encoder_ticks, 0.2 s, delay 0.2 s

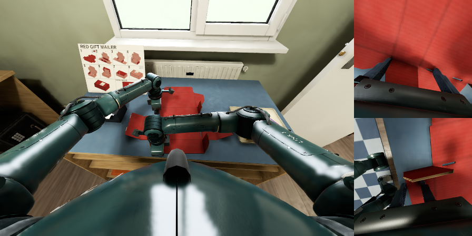R joints 64 3 -94 94 58 -87 2, 350 75 15, 9 0 -100, 100 2 9, 36. L joints 67 12 -73 50 65 -84 -47, 583 110 19, 0 0 -100, -99 -12 0, 110. Torso joints 328. Base. Head 0 50. Camera 106 0 532, 64 0 -76, 0 -100 0
2775,2082,981,3120,2711,1054,2067,36,2805,2180,1215,2621,2787,1089,1518,110,328,0,0,2048,2047,2616

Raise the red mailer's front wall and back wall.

2791,2080,991,3113,2711,1046,2059,35,2796,2200,1215,2668,2784,1082,1541,110,328,0,0,2048,2046,2616
